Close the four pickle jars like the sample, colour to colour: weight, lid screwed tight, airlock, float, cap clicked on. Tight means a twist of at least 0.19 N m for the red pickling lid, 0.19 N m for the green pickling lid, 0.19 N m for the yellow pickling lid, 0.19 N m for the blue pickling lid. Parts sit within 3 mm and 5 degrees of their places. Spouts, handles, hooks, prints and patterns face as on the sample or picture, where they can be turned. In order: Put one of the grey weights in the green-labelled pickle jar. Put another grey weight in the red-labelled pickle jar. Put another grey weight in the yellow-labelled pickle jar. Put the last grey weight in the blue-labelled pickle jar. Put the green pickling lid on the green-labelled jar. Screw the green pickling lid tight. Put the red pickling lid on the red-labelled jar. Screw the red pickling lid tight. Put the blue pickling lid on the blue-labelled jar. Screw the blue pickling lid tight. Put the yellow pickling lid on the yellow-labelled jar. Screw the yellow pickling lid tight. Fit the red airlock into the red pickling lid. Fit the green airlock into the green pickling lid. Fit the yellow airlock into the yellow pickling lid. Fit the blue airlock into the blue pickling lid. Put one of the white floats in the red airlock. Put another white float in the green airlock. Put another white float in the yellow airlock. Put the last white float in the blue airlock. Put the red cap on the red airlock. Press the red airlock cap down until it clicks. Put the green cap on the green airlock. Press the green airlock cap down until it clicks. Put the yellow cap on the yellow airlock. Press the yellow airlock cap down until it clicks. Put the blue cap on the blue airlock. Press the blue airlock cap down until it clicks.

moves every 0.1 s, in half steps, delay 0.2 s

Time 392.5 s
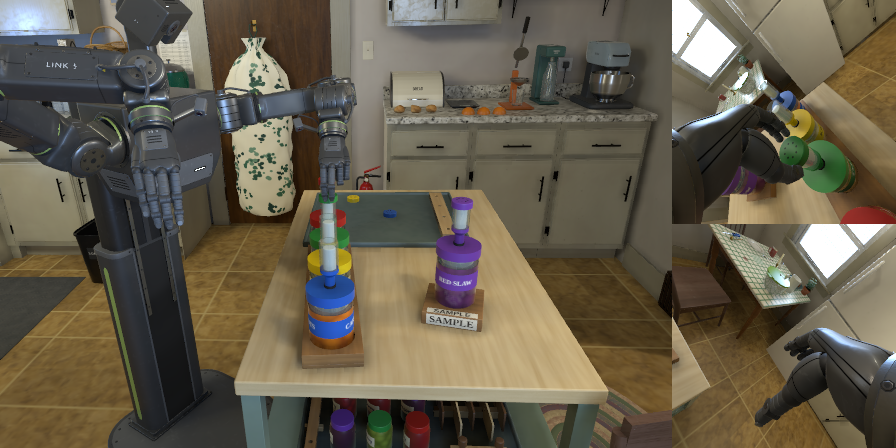C523 R439561421500600500532500405081t513490603i518589604m503590605r489590602l476588586e355514434 L495585500500600500499500600041t512488605i520434605m506434605r492467555l482467550e500548598

Lt500501500i500499500m500505500
Lt501492499i500502500m500503499
Lt502481496i499508499m499507498r500500498l501500498
Lt502474493i499512498m499510496
Lt502477494i499511498r500500497
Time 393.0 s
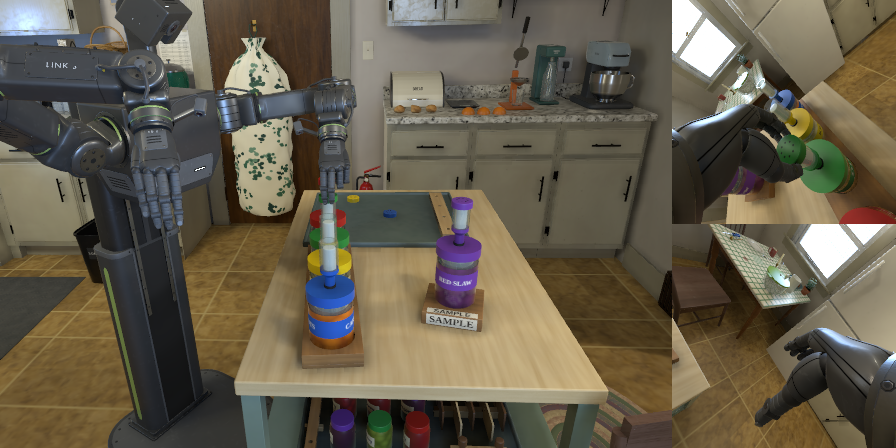C523 R439561421500600500532500405081t513490603i518589604m503590605r489590602l476588586e355514434 L495586500500600500499500600035t513485605i520437605m505437605r492467555l482467549e500549598

Lt502476493i499513497m500513496l500500498
Lr500500498
Lt501475493r500500498l500500498
L500496502i498513497m500513496r500500498l501500498
L498490502t501474492r500500498
L498486502502500500500t501473492i498514497m499514496r500500498l500499498
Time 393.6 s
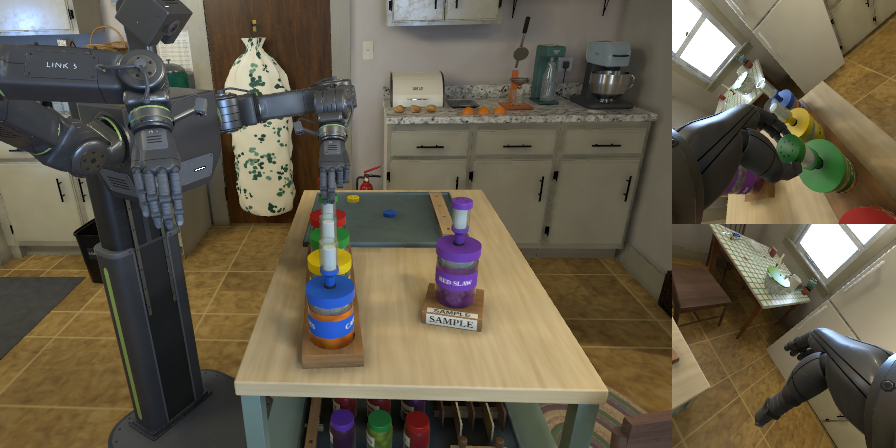C523 R439561421500600500532500405081t513490603i518589604m503590605r489590602l476588586e355514434 L495586500500600500499500600033t513484604i520438605m505438605r492467551l482467546e500549598

L498482504r500499498
L498482504504500500500
L496484504502500500500
L496490504
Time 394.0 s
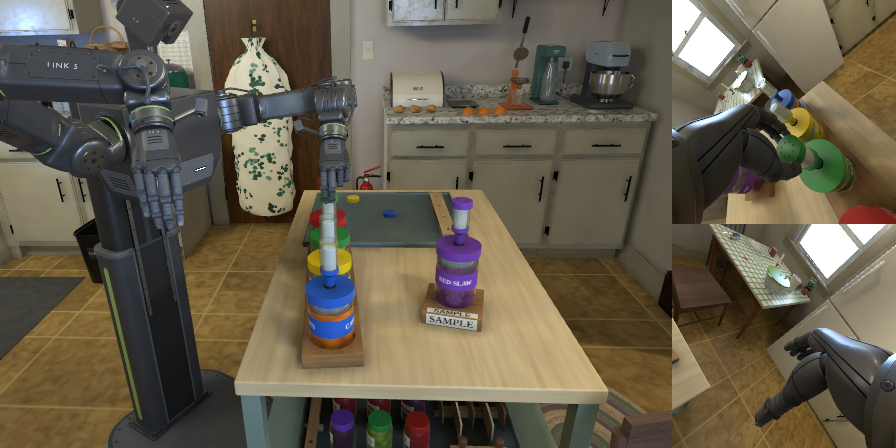C523 R439561421500600500532500405081t513490603i518589604m503590605r489590602l476588586e355514434 L495586500500600500499500600033t512484605i520438605m505438605r492466549l482466544e500549597

L496496502r499499499l500499499
L498504502
L498508502t502475493i499512497m500512496r500499499
L498508502t501488498i500506499m500506498
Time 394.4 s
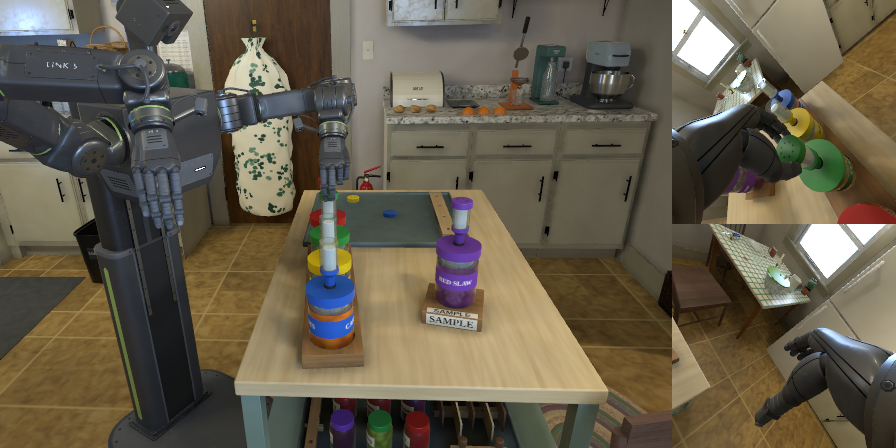C523 R439561421500600500532500405081t513490603i518589604m503590605r489590602l476588586e355514434 L495585500500600501499499600033t512484605i520438605m504438605r492465548l482465543e500548597

L498502502498496500500t500501500i500499500m500499500r501501501l500501501
Lr500501501
Lt500501500i500498500m500498500
Lt500501500i500498500m500498500
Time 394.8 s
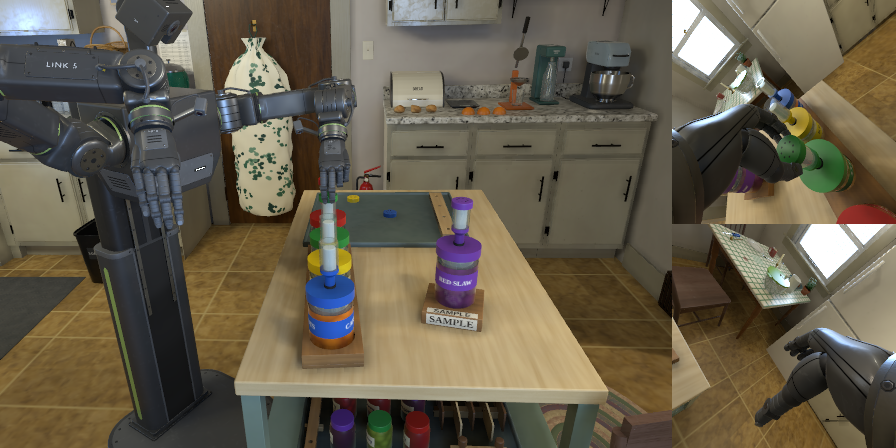C523 R439561421500600500532500405081t513490603i518589604m503590605r489590602l476588586e355514434 L495586500500600501498499600036t512486605i520437605m505437605r492466548l482465543e500549597

Lt500503500i500496500m500496500
L498500502t500507499i500493500m500494500r500500502l500500501
Lt500506499i500495500r500499504
Lt500503500r500500504l501501504
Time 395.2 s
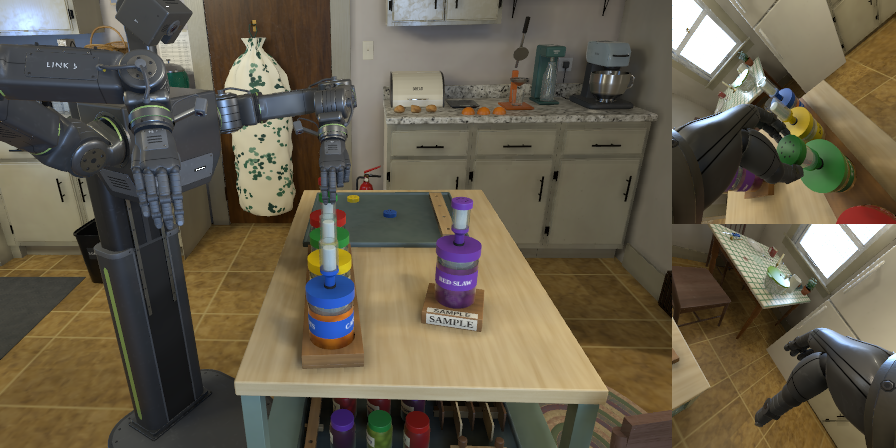C523 R439561421500600500532500405081t513490603i518589604m503590605r489590602l476588586e355514434 L495586500500600500497500600044t512490605i520433605m505433605r492466549l482466544e500549598

Lt500499500m501499500
Lr500500502l500500503
L498486502r500500502l500500501
L498468504t500501500i500499500m500499500l500500501
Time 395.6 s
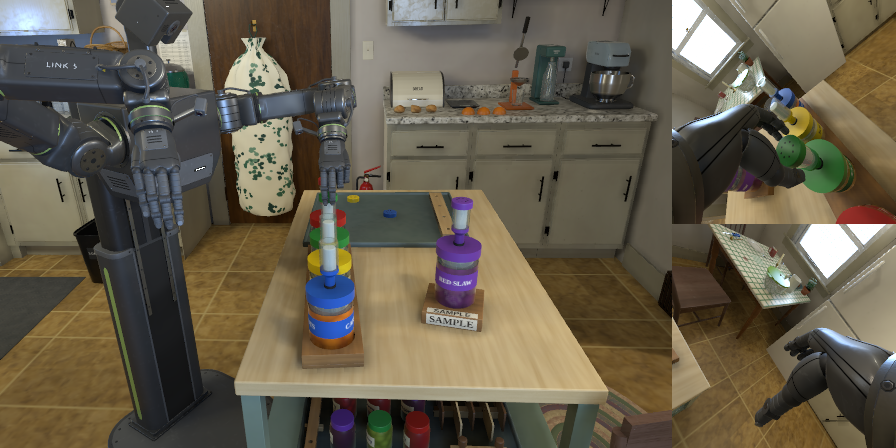C523 R439561421500600500532500405081t513490603i518589604m503590605r489590602l476588586e355514434 L495586500500600500497500600050t512492604i520430605m505430605r492466553l482467548e500549598

L507452524498498498500t500502500i500498500m500498500r500500502l500500501e494480516
L517446552l500500501e487480546
L532458587498494500500l500500501e478488581
L543480615500490500500m500499500
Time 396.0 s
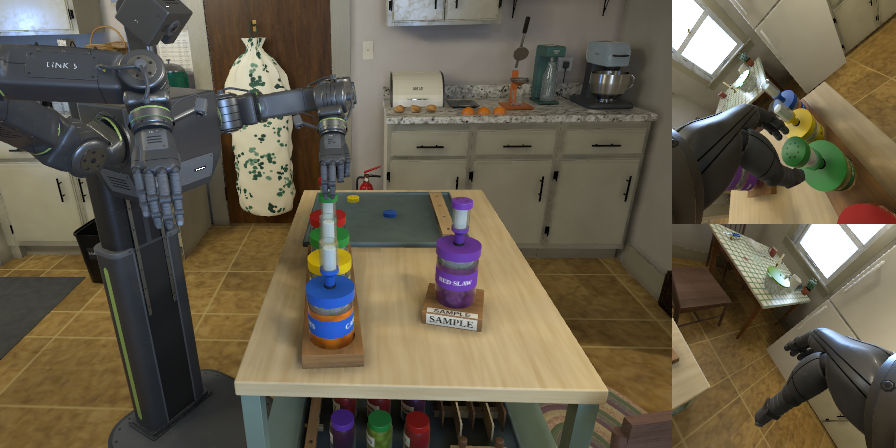C523 R439561421500600500532500405081t513490603i518589604m503590605r489590602l476588586e355514434 L496582501500600500497500600051t512493604i520429605m505429605r492466555l482467549e500548598

L549502633500490500500
L551518639500490500500
L549528641502490500500
L549532643502490500500
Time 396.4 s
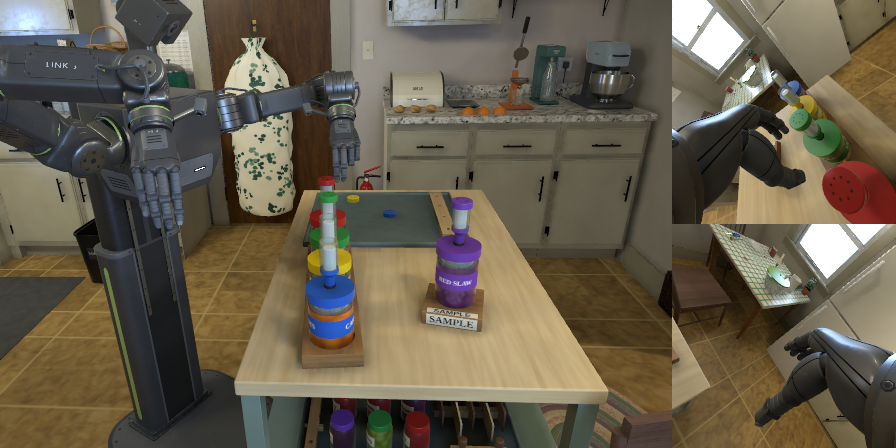C523 R439561421500600500532500405081t513490603i518589604m503590605r489590602l476588586e355514434 L502579518500600499493501600053t512493604i520428605m505428605r492466556l482467550e496547612

L543534643502490500500
L539534645502492500500
L535534645502492500500
L532534647502492500500
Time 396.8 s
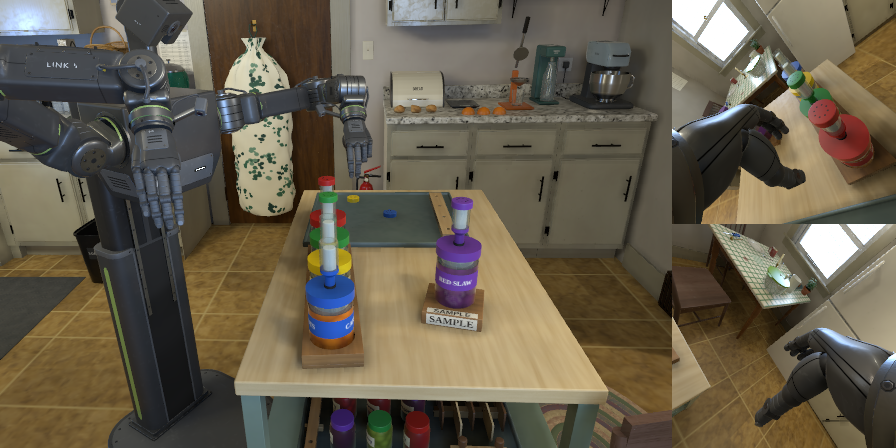C523 R439561421500600500532500405081t513490603i518589604m503590605r489590602l476588586e355514434 L510584539500600499487501599053t512494604i520428605m505428605r492466556l482467550e487552630

L526534647502492500500
L520534648500490500500
L514534648500490500500e408510564
Re502500500 L510534650502490500500e409514554
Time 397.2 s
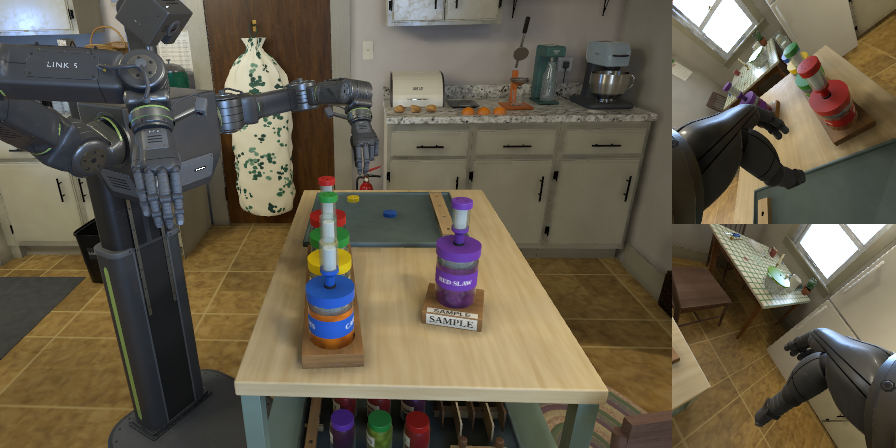C523 R439561421500600500532500405081t513490603i518589604m503590605r489590602l476588586e355514434 L516590564500600499483501599053t512494604i520428605m505428605r492466556l482467550e471555647

L506534650502492500500
L502534650502492500500
L496534648500492500500
L490534648502492500500
